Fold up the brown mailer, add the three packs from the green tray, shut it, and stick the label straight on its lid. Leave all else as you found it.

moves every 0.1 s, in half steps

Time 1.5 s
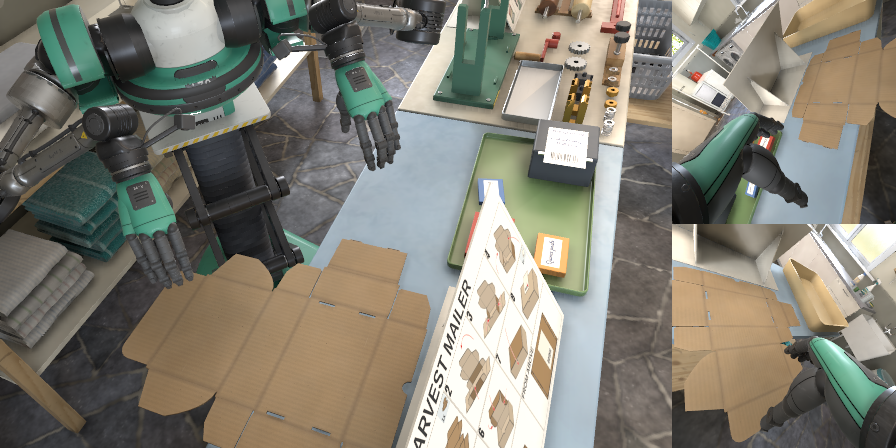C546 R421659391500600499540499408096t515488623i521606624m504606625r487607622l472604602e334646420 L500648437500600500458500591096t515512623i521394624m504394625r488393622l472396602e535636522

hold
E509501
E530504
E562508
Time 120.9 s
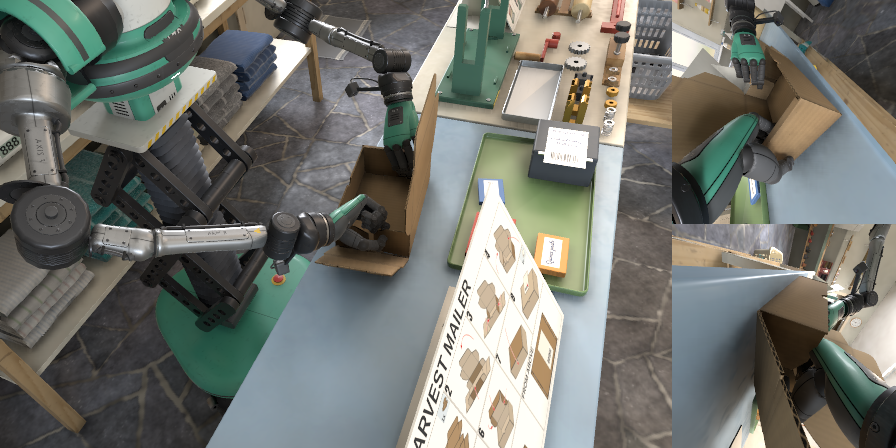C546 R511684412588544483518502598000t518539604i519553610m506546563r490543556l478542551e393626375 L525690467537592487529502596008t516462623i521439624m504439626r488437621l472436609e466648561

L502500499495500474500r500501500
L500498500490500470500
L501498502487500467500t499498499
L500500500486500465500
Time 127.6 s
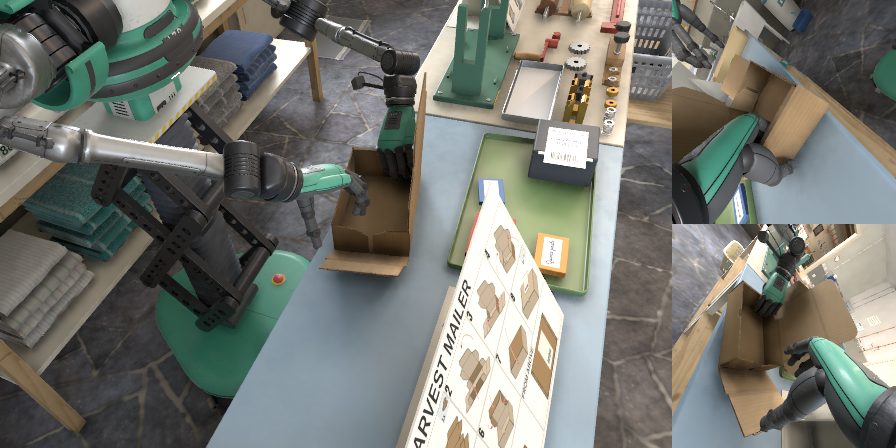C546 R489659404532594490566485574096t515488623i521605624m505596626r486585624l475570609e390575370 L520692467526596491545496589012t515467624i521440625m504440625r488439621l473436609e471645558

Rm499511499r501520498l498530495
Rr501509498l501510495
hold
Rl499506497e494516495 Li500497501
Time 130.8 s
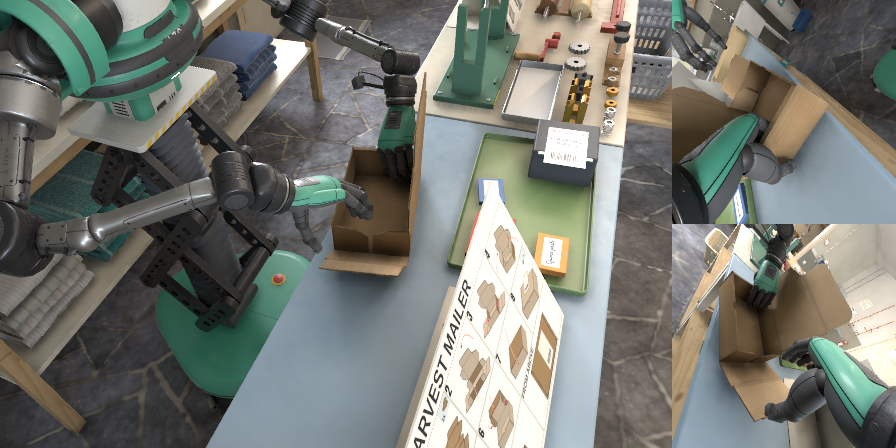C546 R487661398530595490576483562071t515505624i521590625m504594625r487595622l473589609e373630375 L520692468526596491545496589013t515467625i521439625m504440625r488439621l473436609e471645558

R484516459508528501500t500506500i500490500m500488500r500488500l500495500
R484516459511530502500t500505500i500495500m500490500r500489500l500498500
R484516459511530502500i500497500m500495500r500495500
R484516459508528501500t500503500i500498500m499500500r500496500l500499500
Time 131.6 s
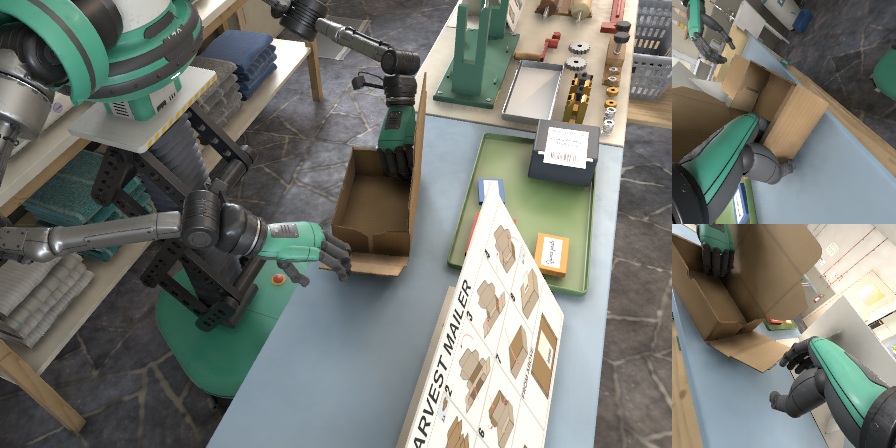C546 R480668381525597492594478526045t515518624i521577625m504580625r487580622l473582609e362626374 L521692468526596491545496589012t515467625i521439625m504440625r488439621l473436609e471645558

hold
hold
Li500496501
hold
R506512491500494500500
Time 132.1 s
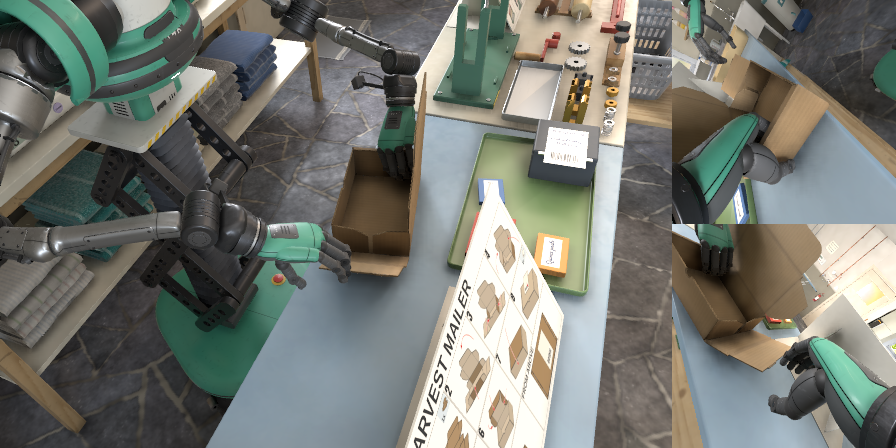C546 R480668381525597492594478525050t515515624i521579625m504580625r487580622l473582609e362626374 L520692468526596491545496589012t515467625i521439625m504440625r488439621l473436609e471645558

R511530474500486500500
R513544475500486500500
R513550490501490502500 Li501496501
R512532506499488498500
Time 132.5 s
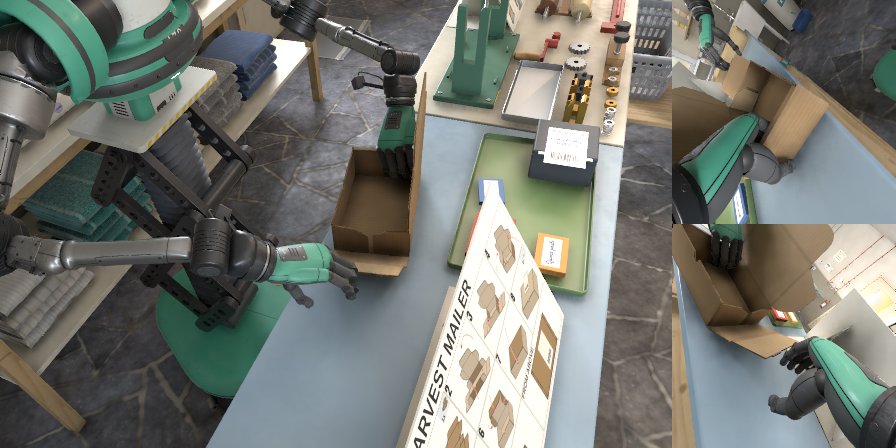C546 R482675377525597494592478533050t515515624i521579625m504580625r487580622l473582609e365630376 L520692468526596491545496589012t515467625i521440625m504440625r488439621l473436609e471645558

R513508520495482494500
R515492524492478493500
R515486519491476494500
R515484516491476494500
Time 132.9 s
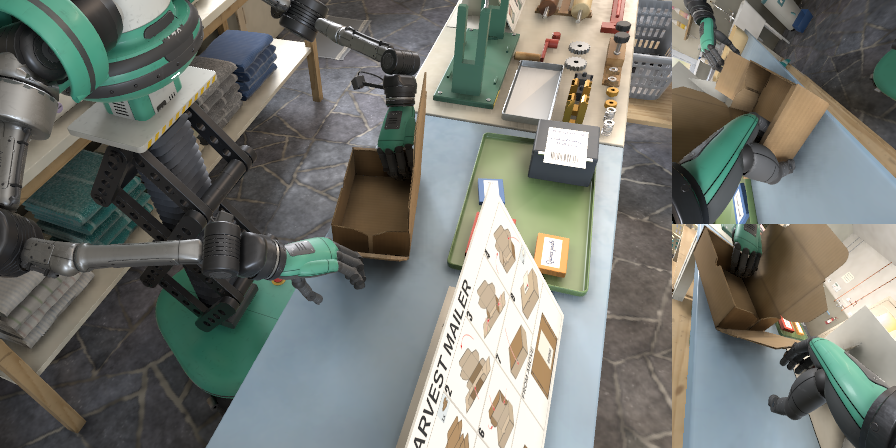C546 R485676381530595494584477549050t515515624i521579625m504580625r487580622l473582609e368632376 L520692468526596491545496589012t515467625i521439625m504440625r488439621l473436609e471645558

R515484516491476494500i501501500
R515484516491478494500
R516484518491478494500
R517486520490476493500 Li501495502
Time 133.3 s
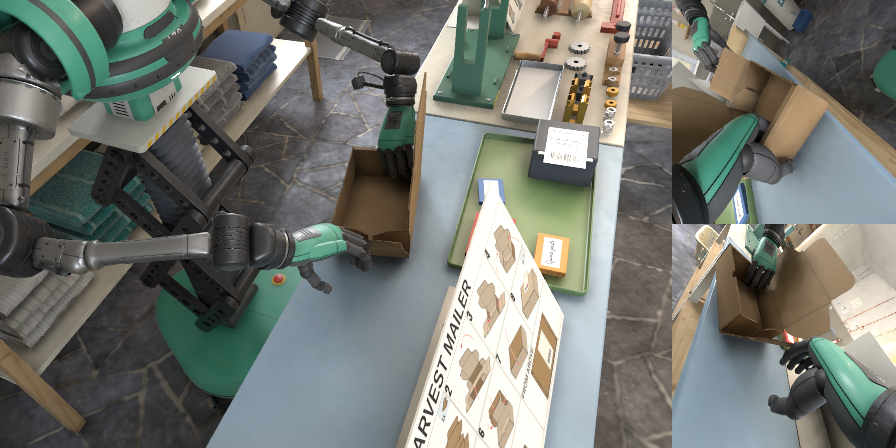C546 R488672385535593493573477564050t515515624i521579625m504580625r487580622l473582609e372633377 L520692468526596491545496589012t515467625i521439625m504440625r488439621l473436609e471645558

R519486518490476493500
R521486524487476492500
R525486529486474491500 Li500495501
R528490534484472489500i500500501
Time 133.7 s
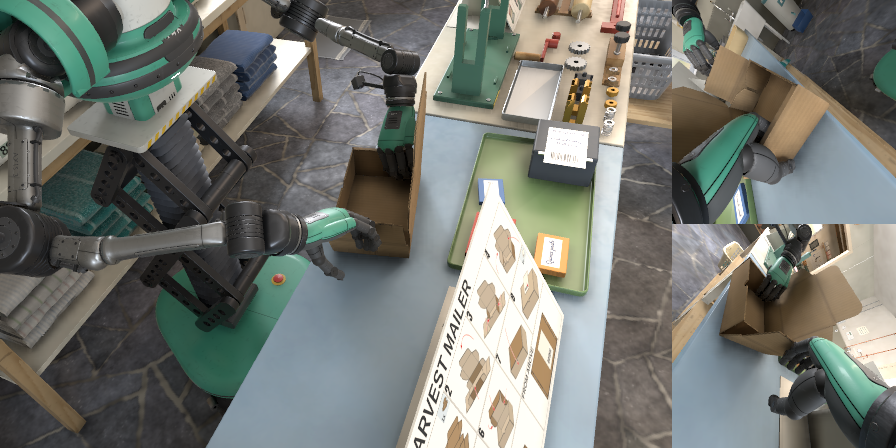C546 R493669390543590491558480579050t515515624i521579625m504580625r487580622l473582609e378635378 L520692468526596491545496589012t515467625i521440626m504440625r488439621l473436609e471645558

R529492535484474489500
R528494537484476489500
R524496535483476488500
R521496537485482486500i500500499
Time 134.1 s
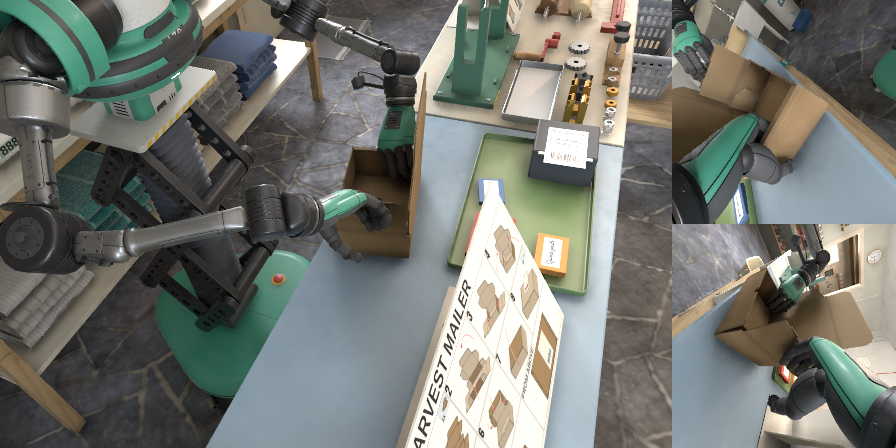C546 R498667397551585489542486589050t515515624i521580626m504580625r487580622l473582609e384637380 L520692468526596491545496589012t515467625i521439625m504440625r488439621l473436609e471645558

R517490540489488488500
R515488536494492492500
R513494533496494495500
R513500533496496495500
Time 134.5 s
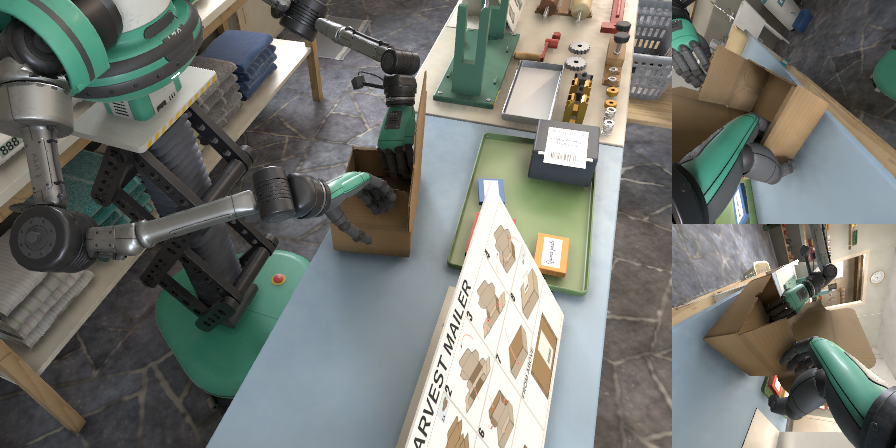C546 R502665406558580488533490594049t515515624i521579625m504579625r487580622l473582609e387638381 L520692468526596491545496589012t515467625i521439625m504440625r488439621l473436609e471645558

R511506534496496495500 Li501495502
R511514534495496494500i499502500
R511520534495496494500
R510524530496496495500i500506501 Li501494501
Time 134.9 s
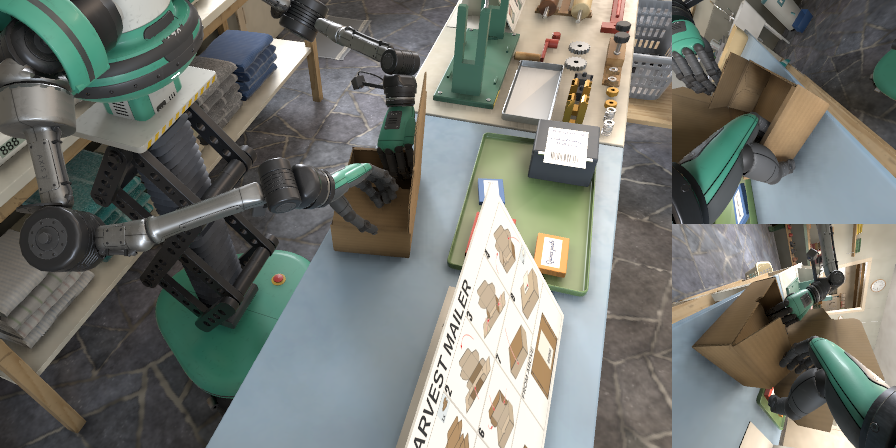C546 R504667412562577487530492595048t515515624i521575625m504580625r487580622l473582609e388640383 L520692468526596491545496589012t515467625i521440626m504440625r488439621l473436609e471645558

R509530526495496496500
R507534520495496496500i501507501 Li501494501
R505536514496496495500
R505536506496496495500i501504500
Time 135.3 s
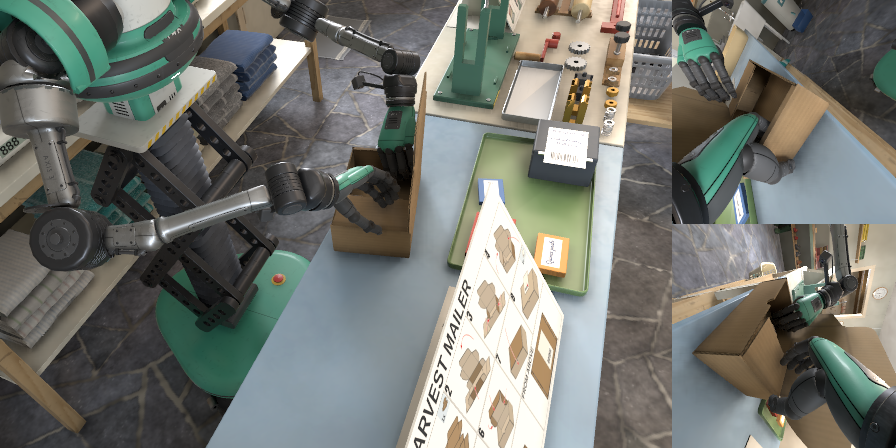C546 R506673417565575486527494596050t515515624i521580626m504580625r487580622l473582609e389643385 L521692468526596491545496589012t515467625i521439625m504440625r488439621l473436609e471645558

R504536502496496495500i501503500
R503536498494496495500
R502536493494496495500i501500500
R501526492i501499500
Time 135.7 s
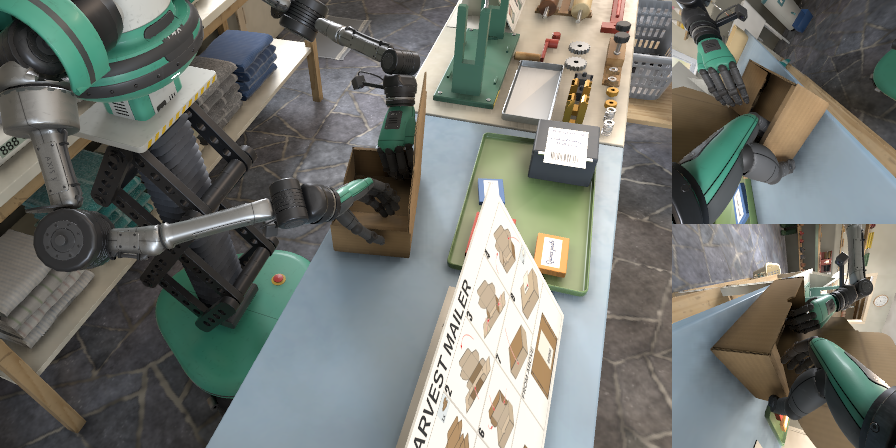C546 R507681417569571486523497597052t515515624i521583625m504580625r487580622l473582609e388645387 L521692468526596491545496589013t515467625i521439625m504440625r488439621l473436609e471645558

Ri500498500
Ri500497500
hold
Ri501500500r500499500l500501500
R503508498499500508500t500505500m500495500r500495500l500495500
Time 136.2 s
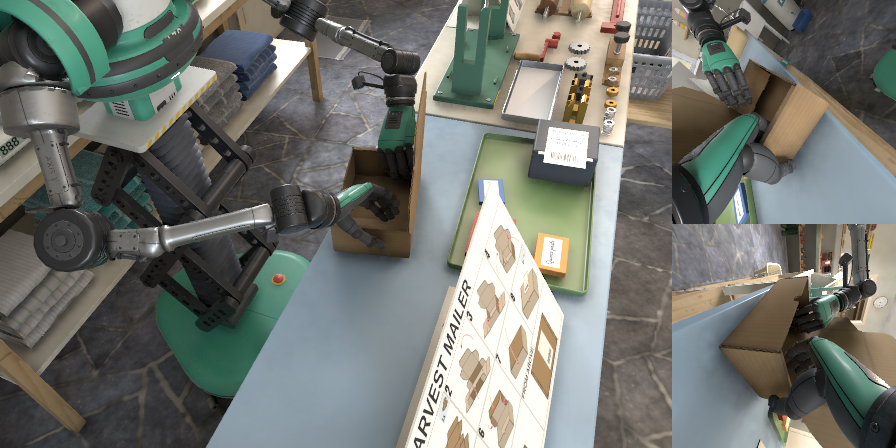C546 R507683416569571486523497597052t515515624i521582625m504580625r487580622l473582609e388646387 L521692468526596491544496589013t515467625i521439625m504440625r488439621l473436609e471645558

R504520499499500521500i500501500l500491500
R507524500499500528500r500495500
R510520497499502531500t500503500m500495500r500495500l500497500
R512514496499502531500t500503500m500500501l500498500
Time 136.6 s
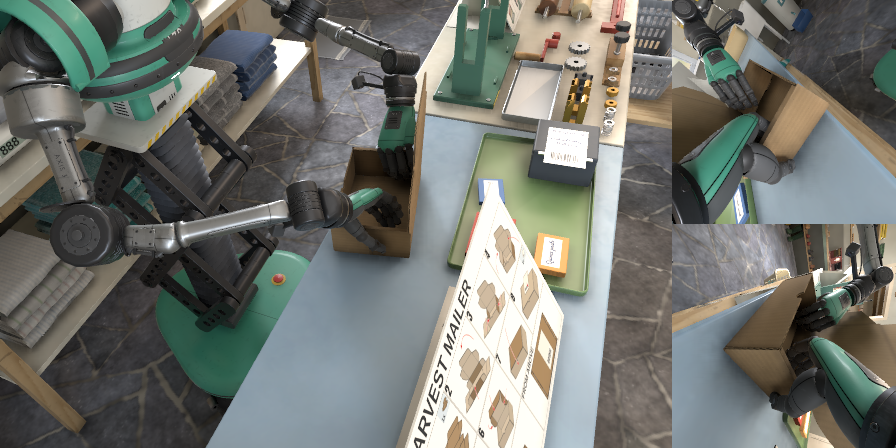C546 R507687416557581486523501597046t515519624i521584625m504575625r487574622l473574609e396644389 L521692468526596491544496589013t515467625i521439625m504440625r488439621l473436609e471645558

R511512494497502530500m500501500l500499500
R511512494497502530500t500499500m500499500r500502500l500501500 Li500496502
R512512496499502531500t500505499i500496500m500496499r500502500l500502500
R509508498500502523500
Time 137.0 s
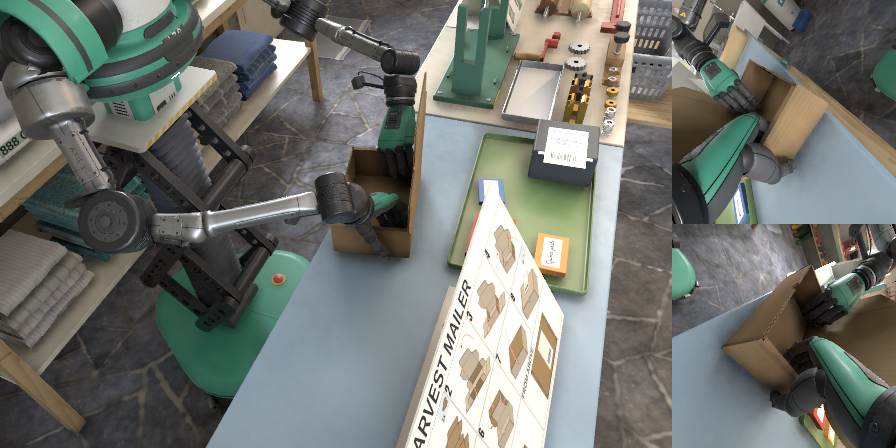C546 R509690415534593484524508597043t515521624i521583625m504575625r487573622l472574609e407641391 L520692468526596491545496589012t515467625i521440626m504440625r488439621l473436609e471645558

R504504499i500496500
Rt500504500i500497500m500497500r500499500l500499500
Rt501505500i500496500m500496500 Li501495501
Rt501507499l499498500
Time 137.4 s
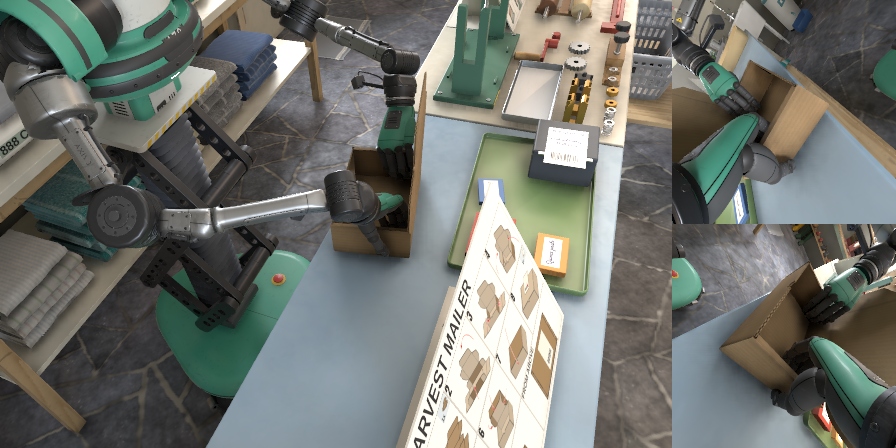C546 R509690415530594484524509597037t515524624i521580625m504573625r487572622l473574609e409640392 L520692468526596491545496589012t515467625i521440626m504440625r488439621l473436609e471645558

Rt501508498i500495499m500495499r500498500
R502502496503500500500t501510498i500495499m500494499r500498500l500498500
R502502496507500500500t501511498i500495500r500498500
R502502496510500497500t501511498i500496500m501494499r500498500l500498500
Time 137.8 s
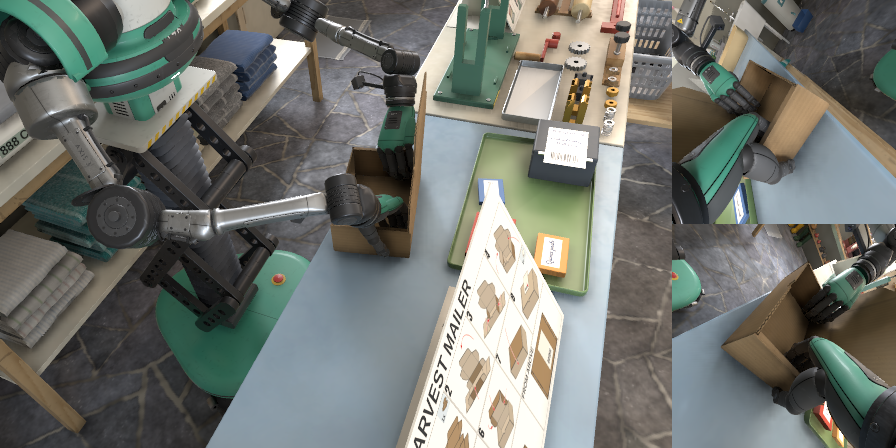C546 R509691415530594486524506597030t515528623i520574625m504571625r487570622l473573609e409640392 L520692468526596491545496589012t515467625i521440625m504440625r488439621l473436609e471645558

R501500494512500496500t501511498i500495500m501493499r500498500l499497500 Li501494501
R501500494513502498500t501512497i500495499m500493498r500498500l499497500
R501502494513502498500t501513497i500494499m500491498r500497500l499497500
R501502494513500498500t502514496i500494499m500490497l499497500
